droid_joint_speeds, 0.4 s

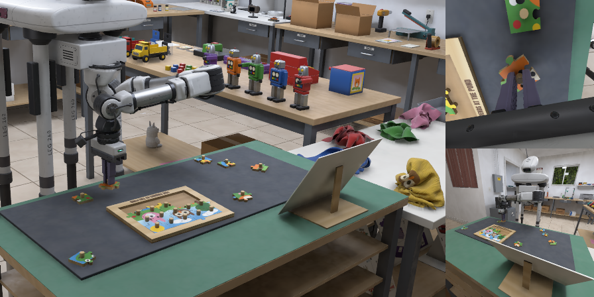R joints -32 103 86 141 79 83 -14, 475 -192 60, 1 1 -100, -100 8 -1, 10. Torso joints 620. Base. Camera 1732 -1289 750, -57 75 -33, 78 62 5

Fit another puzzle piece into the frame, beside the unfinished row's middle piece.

[-0.33, -0.09, -0.06, -0.37, -0.01, 0.17, 1.15, 1.00, 0.000, 0.000, 0.000, 0.000]
